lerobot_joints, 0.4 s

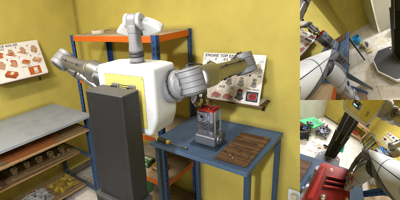R joints 87 30 -97 66 -43 83 62, 557 -5 241, 0 1 -100, -94 34 0, 6, tips 17 35 122, 18 67 124, 7 46 80, -11 44 71. L joints 17 102 -67 141 81 -16 -36, 312 360 116, 0 0 -100, -30 95 0, 74, tips 9 10 133, 16 -112 134, 6 -47 81, -11 -43 72. Torso joints 873. Base. Camera -827 -788 817, 73 61 -31, 62 -78 -8
{"right_j1.pos": 87.4, "right_j2.pos": 30.4, "right_j3.pos": -97.1, "right_j4.pos": 66.4, "right_j5.pos": -43.3, "right_j6.pos": 83.5, "right_j7.pos": 61.6, "right_grip.pos": 6, "right_thumb_x.pos": 17.0, "right_thumb_y.pos": 34.5, "right_thumb_z.pos": 122.4, "right_index_x.pos": 18.4, "right_index_y.pos": 66.5, "right_index_z.pos": 123.9, "right_middle_x.pos": 7.1, "right_middle_y.pos": 46.5, "right_middle_z.pos": 79.7, "right_ring_x.pos": -10.6, "right_ring_y.pos": 43.5, "right_ring_z.pos": 71.2, "left_j1.pos": 17.0, "left_j2.pos": 102.2, "left_j3.pos": -67.1, "left_j4.pos": 141.2, "left_j5.pos": 80.8, "left_j6.pos": -15.7, "left_j7.pos": -36.0, "left_grip.pos": 71, "left_thumb_x.pos": 8.7, "left_thumb_y.pos": 10.2, "left_thumb_z.pos": 133.0, "left_index_x.pos": 16.4, "left_index_y.pos": -112.5, "left_index_z.pos": 134.2, "left_middle_x.pos": 6.2, "left_middle_y.pos": -46.8, "left_middle_z.pos": 80.7, "left_ring_x.pos": -10.7, "left_ring_y.pos": -43.4, "left_ring_z.pos": 71.9, "t1.pos": 873.4, "forward.pos": 0.0, "left.pos": 0.0, "turn_left.pos": 0.0}

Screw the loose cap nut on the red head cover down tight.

{"right_j1.pos": 93.3, "right_j2.pos": 19.7, "right_j3.pos": -100.8, "right_j4.pos": 59.5, "right_j5.pos": -57.1, "right_j6.pos": 102.3, "right_j7.pos": 23.6, "right_grip.pos": 6, "right_thumb_x.pos": 17.0, "right_thumb_y.pos": 33.8, "right_thumb_z.pos": 122.5, "right_index_x.pos": 17.9, "right_index_y.pos": 66.5, "right_index_z.pos": 123.8, "right_middle_x.pos": 7.0, "right_middle_y.pos": 46.9, "right_middle_z.pos": 80.1, "right_ring_x.pos": -10.6, "right_ring_y.pos": 43.7, "right_ring_z.pos": 70.7, "left_j1.pos": 16.9, "left_j2.pos": 102.2, "left_j3.pos": -67.0, "left_j4.pos": 141.3, "left_j5.pos": 80.5, "left_j6.pos": -15.7, "left_j7.pos": -35.8, "left_grip.pos": 71, "left_thumb_x.pos": 8.8, "left_thumb_y.pos": 10.4, "left_thumb_z.pos": 133.3, "left_index_x.pos": 16.6, "left_index_y.pos": -112.6, "left_index_z.pos": 134.2, "left_middle_x.pos": 6.2, "left_middle_y.pos": -46.8, "left_middle_z.pos": 80.7, "left_ring_x.pos": -10.7, "left_ring_y.pos": -43.4, "left_ring_z.pos": 71.8, "t1.pos": 873.4, "forward.pos": -0.1, "left.pos": 0.0, "turn_left.pos": 0.0}
